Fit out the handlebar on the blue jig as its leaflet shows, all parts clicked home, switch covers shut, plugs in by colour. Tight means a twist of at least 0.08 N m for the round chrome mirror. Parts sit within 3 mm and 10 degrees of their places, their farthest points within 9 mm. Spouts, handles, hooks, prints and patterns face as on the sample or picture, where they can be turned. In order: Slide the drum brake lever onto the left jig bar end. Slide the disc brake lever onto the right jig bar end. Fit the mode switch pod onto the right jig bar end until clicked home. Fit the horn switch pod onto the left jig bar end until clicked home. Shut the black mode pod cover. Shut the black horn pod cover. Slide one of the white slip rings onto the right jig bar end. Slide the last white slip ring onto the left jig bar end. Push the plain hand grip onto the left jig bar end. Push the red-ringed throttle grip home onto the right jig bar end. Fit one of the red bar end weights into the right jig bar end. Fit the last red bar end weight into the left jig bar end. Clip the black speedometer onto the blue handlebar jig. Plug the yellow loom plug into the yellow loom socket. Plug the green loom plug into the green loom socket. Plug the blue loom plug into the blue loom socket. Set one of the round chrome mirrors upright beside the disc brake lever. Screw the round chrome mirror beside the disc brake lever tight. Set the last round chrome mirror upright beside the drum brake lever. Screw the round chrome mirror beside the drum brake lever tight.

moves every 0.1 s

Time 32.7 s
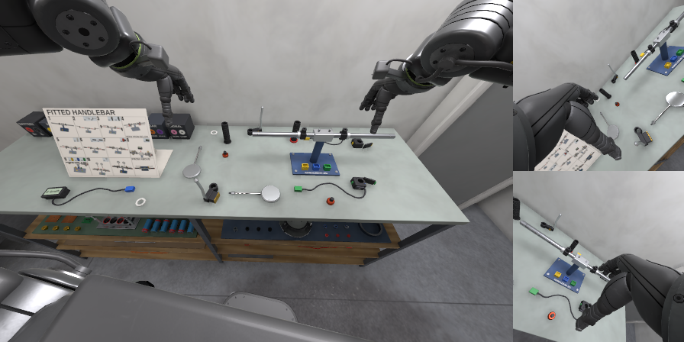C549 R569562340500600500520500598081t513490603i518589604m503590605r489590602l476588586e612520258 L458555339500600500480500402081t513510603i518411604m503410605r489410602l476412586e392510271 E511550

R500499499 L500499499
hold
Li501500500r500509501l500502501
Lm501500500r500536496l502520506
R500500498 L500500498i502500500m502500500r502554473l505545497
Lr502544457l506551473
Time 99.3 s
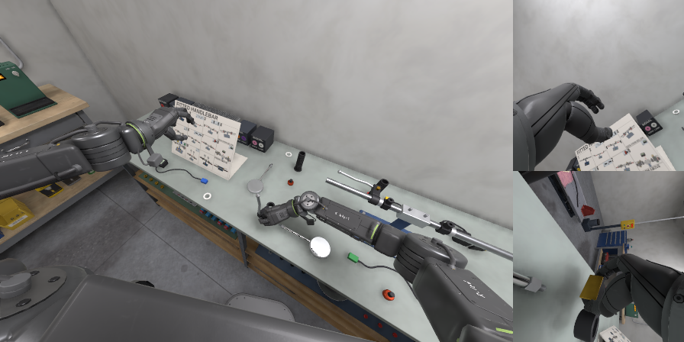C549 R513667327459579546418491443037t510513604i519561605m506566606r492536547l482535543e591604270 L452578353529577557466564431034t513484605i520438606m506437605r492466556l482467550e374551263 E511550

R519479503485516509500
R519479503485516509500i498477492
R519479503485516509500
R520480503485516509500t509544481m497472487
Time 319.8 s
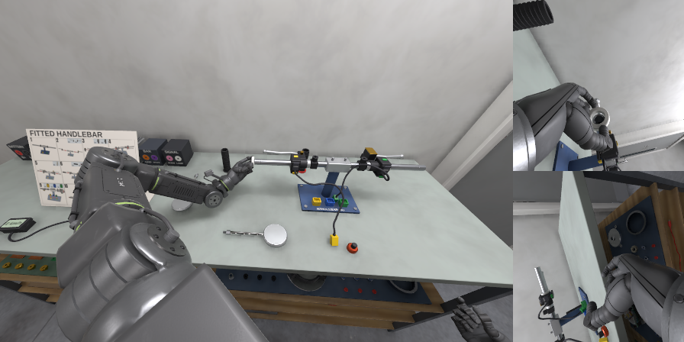C539 R627631278470462588543576548032t512509591i513569591m505536562r492534555l482532550e587614169 L500598379586450500489482402021t514484591i514439591m505462553r491464547l482465542e415567328 E543540

L507499498
L507499499
L507499499
L505499499
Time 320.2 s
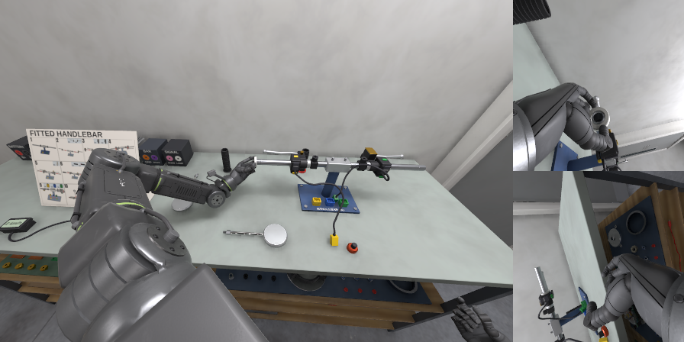C539 R627631278470462588543576548032t512509591i513569591m505536562r492534555l482532550e587614169 L503598378586450500489482402021t514484591i514439591m505462553r491464547l482465542e416569328 E543540

hold
hold
hold
L512499498
L525499497
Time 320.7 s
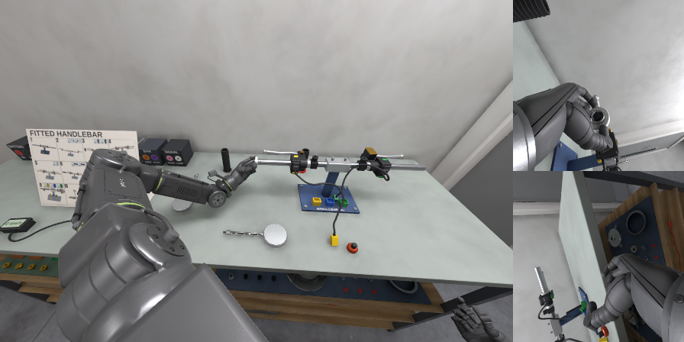C539 R627631278470462588543576548032t512509591i513569591m505536562r492534555l482532550e587614169 L504598378587450500489482402021t514484591i514439591m505462553r491464547l482465542e416569328 E543540

L536499496
L540499496
L541499496
L541499496
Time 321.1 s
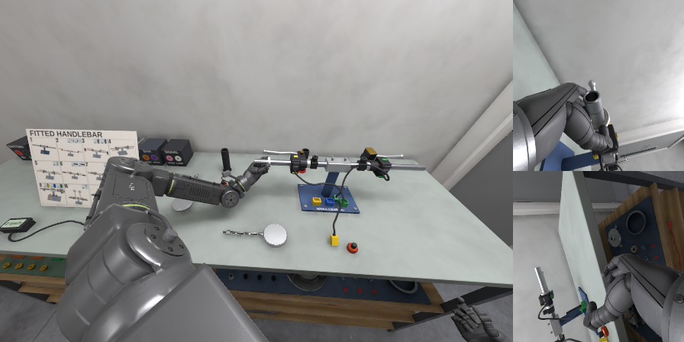C539 R627631278470462588543577548032t512509591i513569591m505536562r492534555l482532550e587614169 L516598377586450500489483402021t514484591i514439591m505462553r491464547l482465542e421576330 E543540

L540499496
L538499496
L532499497
L525499497
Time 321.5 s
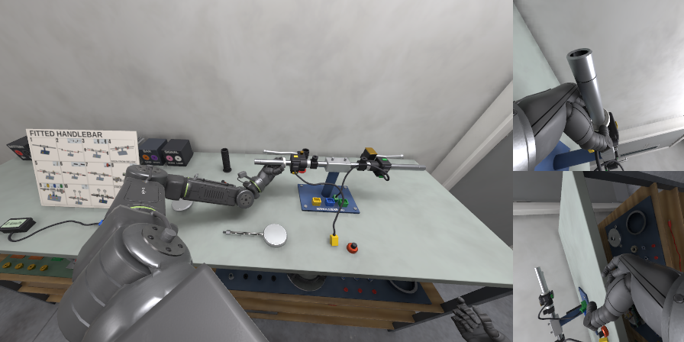C539 R627631278470462588543577548032t512509591i513569591m505536562r492534555l482532550e587614168 L529598376586450500489482402021t514484591i514439591m505462553r491464547l482465542e428584332 E543540

L515499498
hold
hold
hold
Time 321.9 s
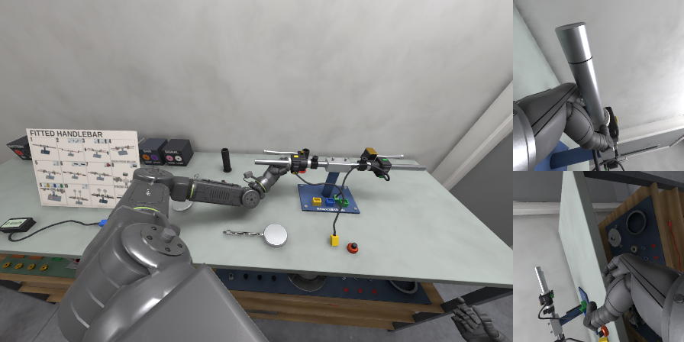C539 R627631278470462588543576548032t512509591i513569591m505536562r492534555l482532550e587614168 L533598376586450499489483402020t515484591i514439591m505462553r491464547l482465542e431586333 E543540

hold
L503499498
L504499498
hold
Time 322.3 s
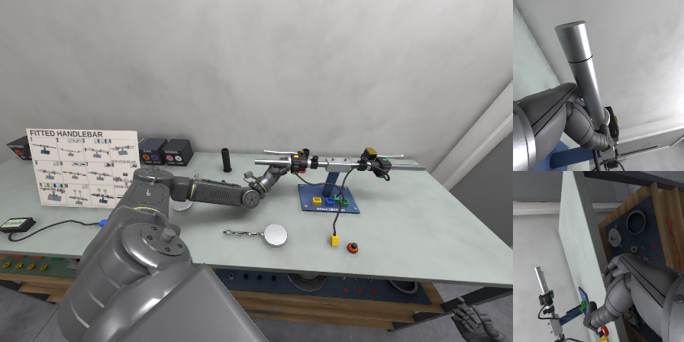C539 R627631278470462588543576548032t512509591i513569591m505536562r492534555l482532550e588614169 L533598376586450499489482402020t515484590i514439591m505462553r491464547l482465542e431586333 E543540

hold
hold
L501499499
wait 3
Lt499491498i501509498
L502499498t499496499i500504499
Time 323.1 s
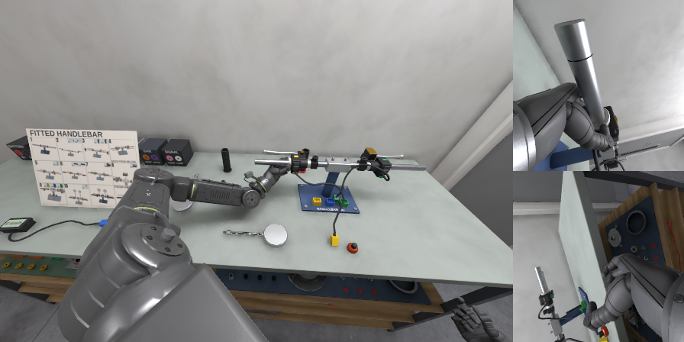C539 R627631278470462588543576548032t512509591i513569591m505536562r492534555l482532550e588614169 L533598376587450499489482402021t515484591i514439591m505462553r491464547l482465542e431586333 E543540

L503499498t500501500i500499500
hold
Lt500502500i500498500
Lt499503500i499497500
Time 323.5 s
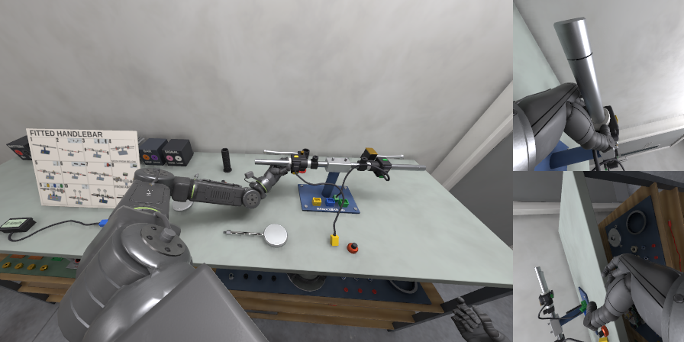C539 R627631278470462588543576548032t512509591i513569591m505536562r492534555l482532550e588614169 L534598376586450500489482402022t516485590i515438590m505462553r491464547l482465542e432586333 E543540

Lt499504500i499494501
Lt497507501i498490501m500501504r500502502l500501501
Lt497507502i498489502m500502506r500502505l500502504
Lt496506501i497490502m500501506r500501504l500501503
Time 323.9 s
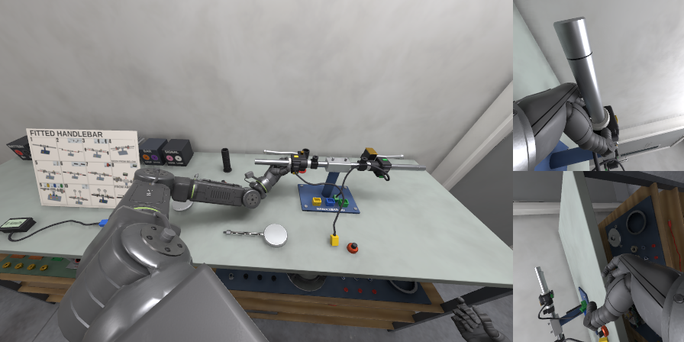C540 R627631278470462588543576548032t512509591i513569591m505536562r492534555l482532550e588614169 L534598376586450500489482402030t515490591i513430591m505463556r491466549l482466544e432586333 E543540

Lt495506501i499498501m500502504l501501505
Li500502500m500500504r500500502
Lt494505500i500503500l501500503
Lm500499504r500500502
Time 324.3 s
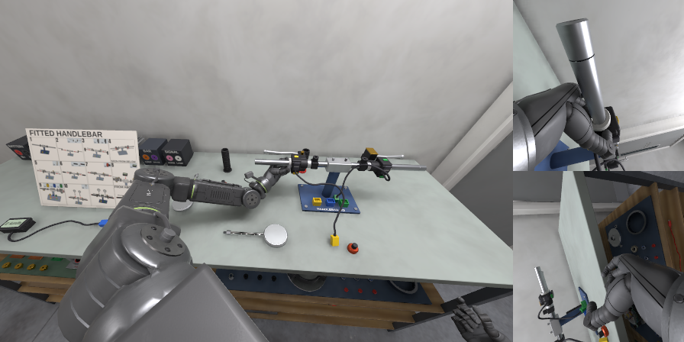C540 R627631278470462588543576548032t512509591i513569591m505536562r492534555l482532550e588614168 L534598376586450499489482402032t515492592i512429592m505464560r491466553l482467549e431586333 E543540

Lt493504500m500499505r500500502l500500501
L496502497t493504499m500498505l500500501
L488507496r500500502
L481511496t498499499
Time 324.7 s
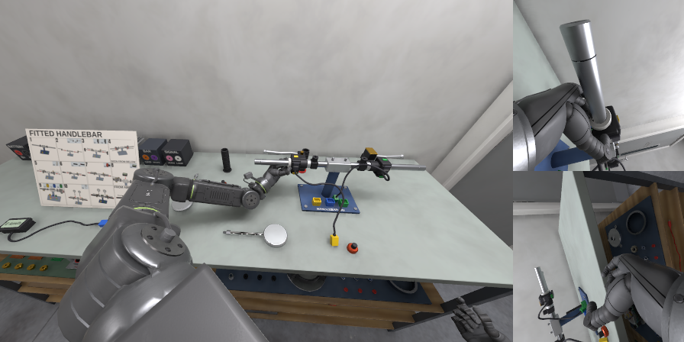C540 R627631278470462588543577548032t512509591i513569591m505536562r492534555l482532550e587614168 L532599375586450499489482402036t509495591i513430592m505463565r491466555l482467550e430586333 E543540

L478512497t503496499m500500499
L483509498t504496500m500501498
L490505499m500501498
Lm500501498
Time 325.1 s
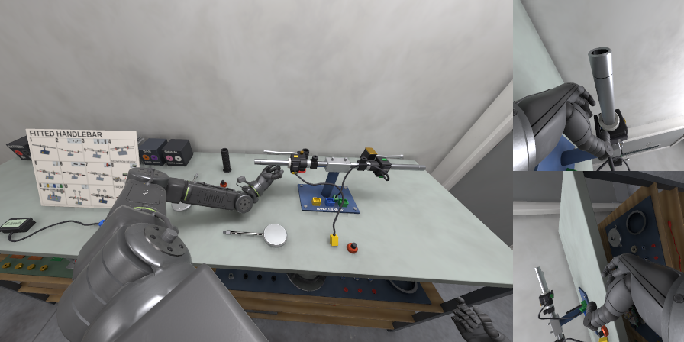C539 R627631278470462588543576548032t512509591i513569591m505536562r492534555l482532550e587614168 L527603375587450500489482402032t512491591i513430592m505463563r491466555l482467550e428585332 E543540

hold
hold
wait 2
Lt501502505i501497506m500500507
Lt502508510i503490511m499494523
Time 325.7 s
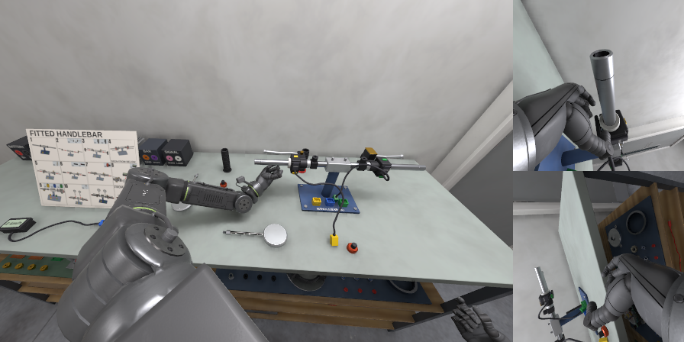C539 R627631278470462588543576548032t512509591i513569591m505536562r492534555l482532550e587614168 L526603375587450500489482402033t513492592i512429594m505464564r491466555l482467550e427585332 E543540

Lt502515511i504484511m499472538
Lt501516507i504486506m500452534
Li505493502m500455519
Lt498504500i504498500m502472504
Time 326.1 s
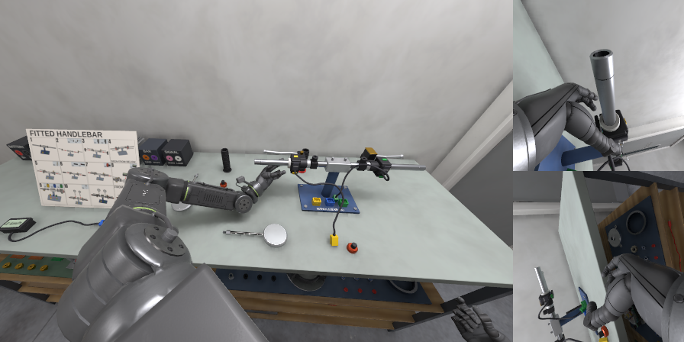C539 R627631278470462588543576548032t512509591i513569591m505536562r492534555l482532550e587614168 L526603375587450500489482402080t514509603i518411604m504422606r491466555l482467550e427585332 E543540

Lt498502500m501488499
hold
R500499499500500499500 L498499499t500494501i500502501m500502500
R500495497499499495500 L484499500501500501500t500487501i500508501m500509500
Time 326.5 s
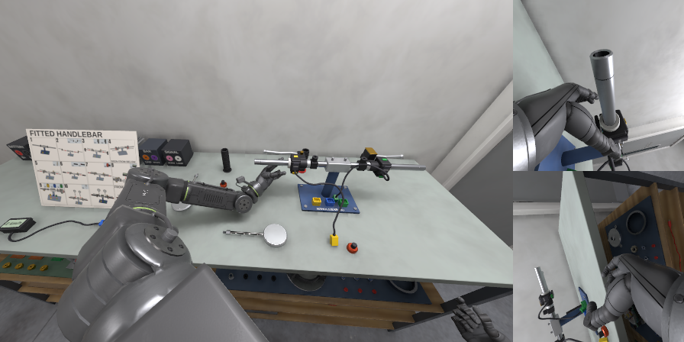C539 R627631278470462588543576548032t512509591i513569591m505536562r492534555l482532550e587614168 L526603375587450500489482402081t513509604i520412605m505411605r491466555l482467550e427585332 E543540

R501490495497499489500 L467499501501500502500t500485501i500512501m500513500
R501485493495498483500 L449497503501499503500t500489500i500511500m500512500
R500482493494497479500 L438495505t500495500i500509499m500505500
R501481492494497477500 L435489508502500501500t500497500i500503500m500505500
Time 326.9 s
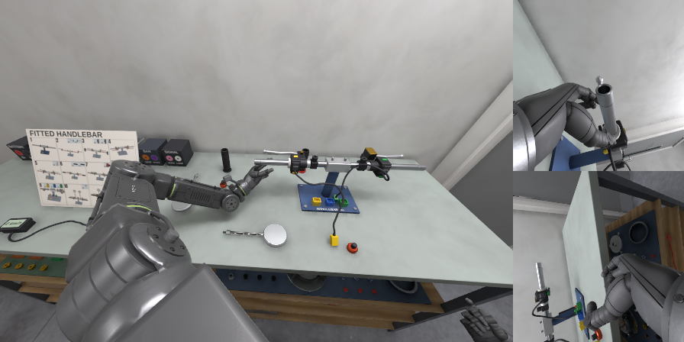C539 R627628277463472589554571545032t512509591i513569591m505536562r492534555l482532550e590609165 L512602376588452500491483402056t513494604i520426605m505425605r491466556l482467550e420576329 E543540

R501481492494497476500 L436482512503500499500t500497500i500499500m500501500
R501480492494497476500 L439475516504500496500t500499500i500501500m500503500
R501480492494497476500 L442470519504500494500
R501480492494497476500 L444466521504501492500t500501500
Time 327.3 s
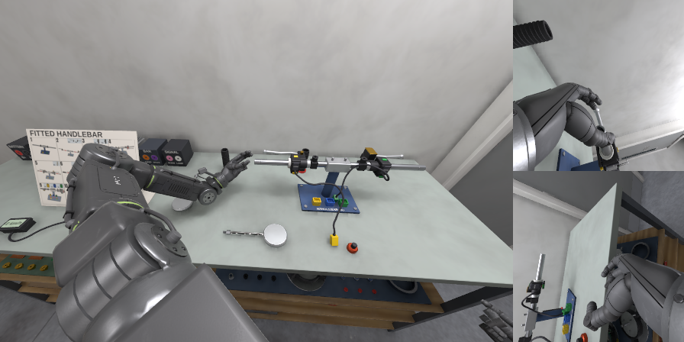C539 R628622274455491589571557542032t512509591i513569591m505536562r492534555l482532550e594601161 L492596382587450498490487401052t513492604i520427605m505427605r491466556l482467550e413563326 E543540

R501480492494497476500 L446463522504501491500
R501480492494497476500 L447462523504501492500
R500480492494497476500 L449461525504500493500
R500480492494497476500 L453458528504500496500
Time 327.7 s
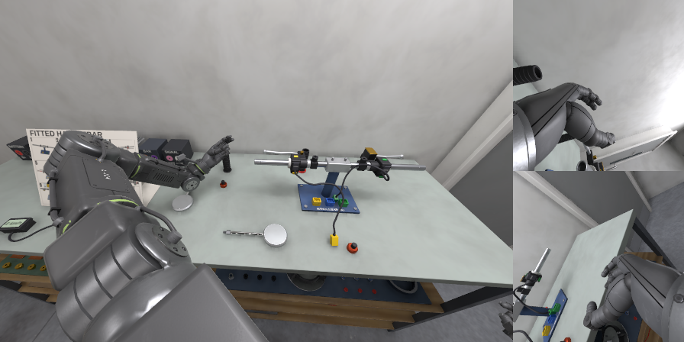C539 R628616272452511587583538541032t512509591i513569591m505536562r492534555l482532550e598591157 L474583390582443495488492401052t513493604i520428605m505428605r491466556l482467550e411555324 E543540

R499480492494497477500 L458455531504499499500
R499480492494497477500 L465452535504497503500
R499480492494497476500 L473450538504496508500
R500480493494497476500 L488452540503495513500
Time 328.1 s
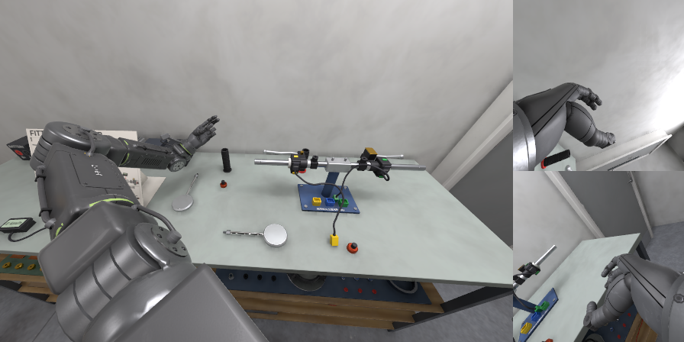C539 R628610269455530584589518541032t512509591i513569591m505536562r492534555l482532550e602579154 L462568402583445493490496401052t513493604i520428605m505428605r491466556l482467550e410550323 E543540

R499480493493496476500 L505457540503494517500
R499480493493497476500 L528471533502493519500
R499481492493497476500 L547486524501493519500
R499481492494497476500 L560500514500494518500
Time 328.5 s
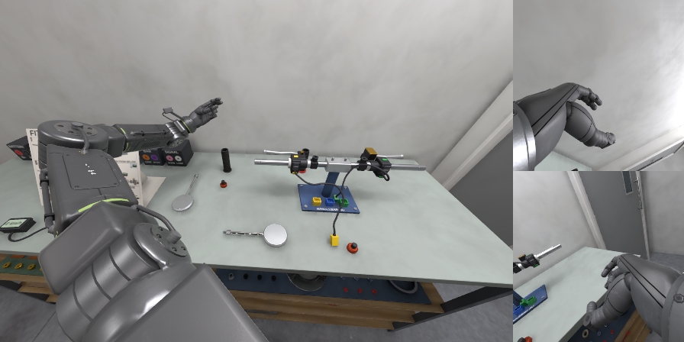C539 R628604267463549579590497544032t512509591i513569591m505536562r492534555l482532550e601574151 L468558414593463497496498400052t513493604i520428605m505428605r491466556l482467550e412550324 E543540

R499481492494497476500 L565507508500495517500
R498481492494497476500 L567512504499496516500
R498481493494497476500 L568514502499497516500
R498481493494497476500 L568515502499497515500
